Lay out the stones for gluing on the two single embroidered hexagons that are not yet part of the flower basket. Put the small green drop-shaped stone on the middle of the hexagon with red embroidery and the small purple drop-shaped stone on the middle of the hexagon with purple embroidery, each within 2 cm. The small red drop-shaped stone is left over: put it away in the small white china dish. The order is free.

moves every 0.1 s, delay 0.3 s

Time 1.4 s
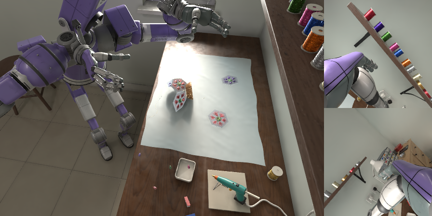C551 R472603372599510493493498400096t515488623i521606624m504606625r487607622e376614350 L541595413519509402402494481096t515512623i521394624m504394625r487393622e529648497

hold
R500498500 L500498500
R499492501e504502499 L499492501e501500490
R499485501e507501498 L499485501e500497483
R500479500e506495499 L500478501e499491482
R500474500e505488501 L500474500e499486482
R500470501e504485502 L499470500500500500500e500482481
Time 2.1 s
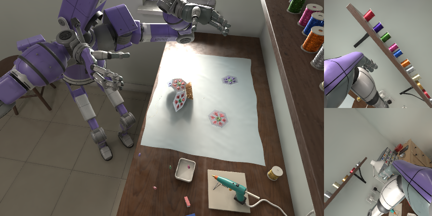C551 R472599373599510493493498400096t515488623i521606624m504606625r487607622e377615350 L541592413518509402402494481096t515512623i521394624m504394625r487393622e529647493

R500471500499500499500e503484502 L500471500e499481483
R500476500e501484502 L500476500e498483488
R500477500e501483502 L500477500e498483490
R500477500e501483502 L500477500e498483491
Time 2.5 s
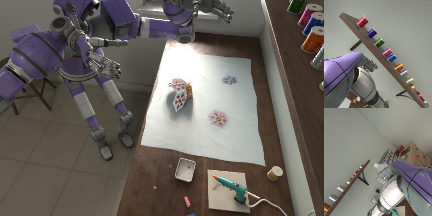C551 R472587373599510493493497400096t515488623i521606624m504606625r487607622e379609350 L541580414518509402402494481096t515512623i521394624m504394625r487393622e529640486

R500477500e501483502 L500477500e497483490
R500476500e501482502 L500475500e497482488
R500477500e501482503 L500477499e496483488
R500477500e501482503 L500478499e495484488
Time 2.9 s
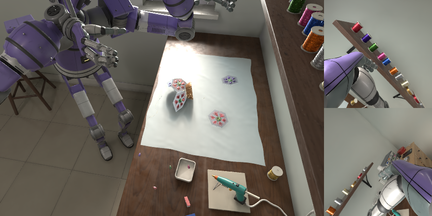C551 R472578373599509493493497400096t515488623i521606624m504606625r487607622e379602351 L541570414518509402402494481096t515512623i521394624m504394625r487393622e528632482

R500480499e500484503 L500481499e494487488
R501487499501500501500e499489502 L501487499e493492489
R501495498e501497501 L501494498e494499487
L501500498e496503490
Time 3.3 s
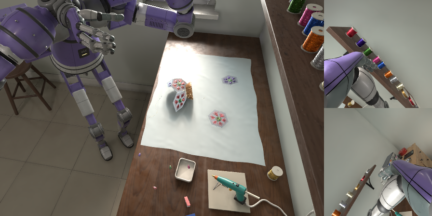C551 R472568373599509493493497400096t515488623i521606624m504606625r487607622e379595352 L541561413518509402402494481096t515512623i521394624m504394625r487393622e526626477

Le499502494
hold
hold
hold
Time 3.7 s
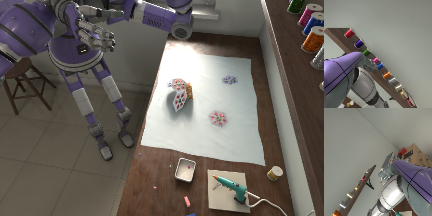C551 R472568372599510493493498400096t515488623i521606624m504606625r487607622e379594352 L542560413518509402402494481096t515512623i521394624m504394625r487393622e524626473

Lm500503500
Li498500500m500520498r500513502
Li496500500m500547483r501546492
Li495500500m502556459r502561468
Lm502539454r502549450
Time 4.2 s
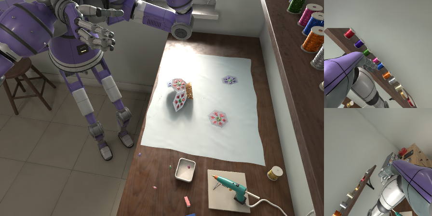C551 R472567372599510493493498400096t515488623i521606624m504606625r487607622e379594352 L542560413519509402402494481096t515512623i521394624m504400625r487396622e524626473

Li498500500m502515468r502521458
hold
Lm500500496r500501493
Lt500499500i500501500r500500494
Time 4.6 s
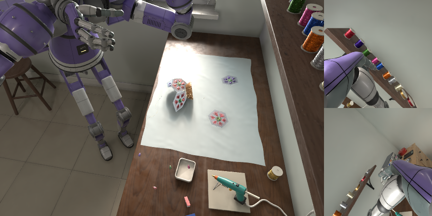C551 R472567372599510493493498400096t515488623i521606624m504606625r487607622e379594352 L541560413519509402402494481071t515512623i516396624m506456578r490460576e524626473

R492501496 L501503494501501500500t500495501i500504501m500500499
R482502491 L503508486503502501500t500495501i500504501r500499497
R469504484 L504515475505504501500t500494502i500506502
R460504480 L505520467506505502500t500497501i500503501
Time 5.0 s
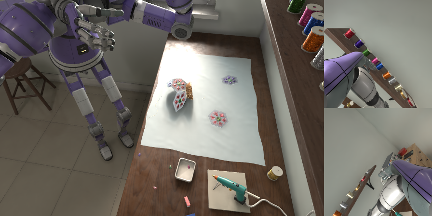C551 R471567372599510493493498400096t515488623i521606624m504606625r487607622e378594352 L542560412518509402402494481069t515510623i516397624m506456574r490460567e524626473

R456505478 L504525461507506502500t500498500
R456504477 L504529458508507502500
R467503482 L503533456508507501500
R485501492 L501533458508506501500i499500500
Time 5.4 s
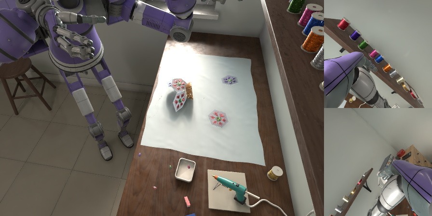C551 R456569364599510493493498400096t515488623i521606624m504606625r487607622e358599352 L543568400511518402401493488061t515505625i516401626m506456574r490460566e522629469

L501525470506504501500
L501511487
hold
hold
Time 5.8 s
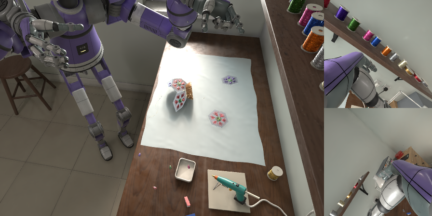C551 R448570360599510493493498400096t515488623i521606624m504606625r487607622e345602356 L544581383502529404400492495061t515505624i515401626m506456574r490460566e520633464

L500500501
hold
hold
R501500500
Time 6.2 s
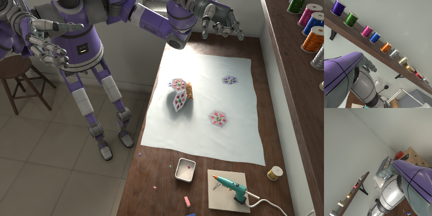C551 R448570360599510493493498400096t515488623i521606624m504606625r487607622e345602356 L543582383502529404400492496061t515505624i515401626m506456574r490460566e519633463

hold
hold
hold
hold
L499506493501502500500
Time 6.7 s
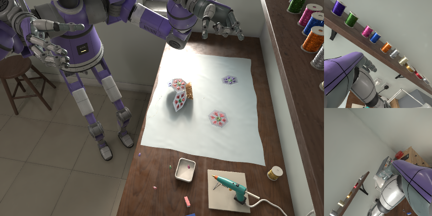C551 R448570360599510493493498400096t515488623i521606624m504606625r487607622e345602355 L544582383502529404400492495061t515505624i515401626m506456574r490460566e519633463

L498514485503503500500e498502499
L497523476505504500500
L496528471506505500500
L494535466507506500500
L492537465507506500500
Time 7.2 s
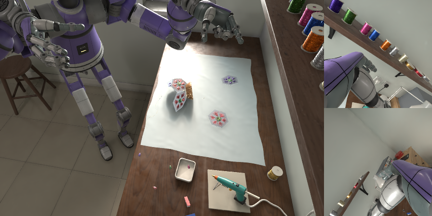C551 R448570360599510493493498400096t515488623i521606624m504606625r487607622e345601356 L543585379500532405400493498061t515505624i515401626m506456574r490460566e519634463

L491540466507506500500
L489541467507506500500
L487542469507507499500e492509491
L485543469507507499500e492508492
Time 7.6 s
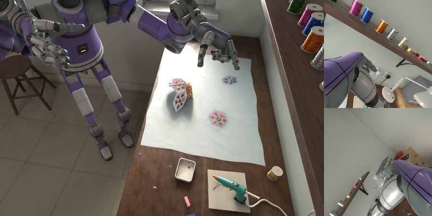C551 R448570360599510493493498400096t515488623i521606624m504606625r487607622e345601356 L540598367493540409400492505061t515505624i515401626m506456574r490460566e516637459

L484543472507507499500
L483544473507507499500
L481545475507507498500
L481544476507506498500
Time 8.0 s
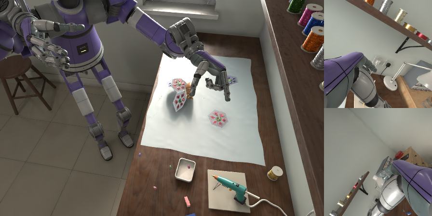C551 R448570360599510493493498400096t515488623i521606624m504606625r487607622e345601356 L534618352484550415401492514061t515505624i515401626m506456574r490460566e511642454

L479544478507507498500
L478545480507507498500
L477545482506507497500e489508494
L476545483506507497500
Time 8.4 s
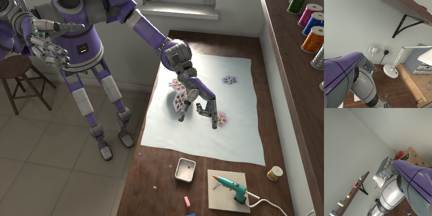C551 R448570360599510493493498400096t515488623i521606624m504606625r487607622e345601356 L526637342477559422403493523061t515505624i515401626m506456574r490460566e506646450

L475545486506508497500
L474545487506508497500
L473546489506508497500
L473544491506508497500
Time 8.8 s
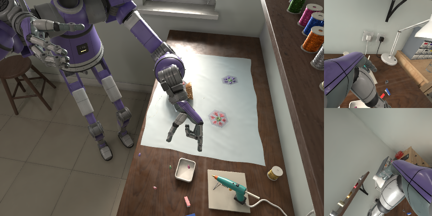C551 R448570360599510493493498400096t515488623i521606624m504606625r487607622e345601356 L516656335472567431406494533061t515505624i515401626m506456574r490460566e501650447

L470546492506508497500e488508495
L470544494506509496500
L471542496505509496500
L474537498504508496500
